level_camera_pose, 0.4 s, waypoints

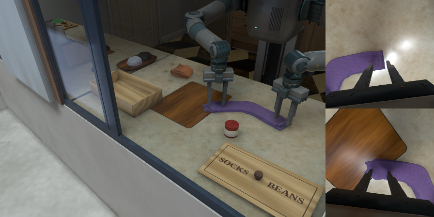R 214 686 1049, 0 100 0, 100 0 -5, 55. L 465 687 891, 0 100 0, 52 0 -86, 50. Base. Camera 726, -3 56 83, 100 6 0
R553672512500600500600500495055 L616672473500600500552500414050 B500500500

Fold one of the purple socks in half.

R556668516500600500600500496055 L618668474500600500553500415050
